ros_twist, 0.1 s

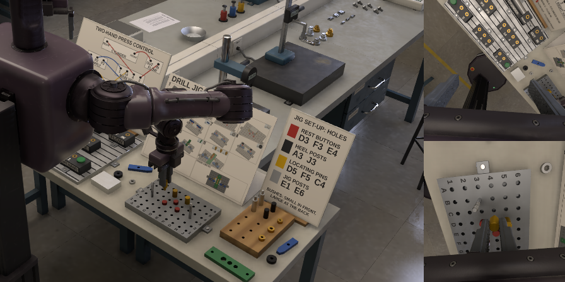R 394 -166 86, 0 0 -100, 100 -10 0, 14. L 368 251 453, 0 0 -100, 64 -77 0, 110. Base. Camera -858 -992 1274, 73 39 -57, 52 -85 8

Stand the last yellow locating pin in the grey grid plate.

right_twist: {linear: {x: -0.008, y: 0.008, z: -0.047}, angular: {x: 0.00, y: 0.00, z: 0.00}}
right_gripper: {position: 0.007}
left_twist: {linear: {x: 0.000, y: 0.000, z: 0.000}, angular: {x: 0.00, y: 0.00, z: 0.00}}
left_gripper: {position: 0.110}
cmd_vel: {linear: {x: 0.000, y: 0.000}, angular: {z: 0.00}}
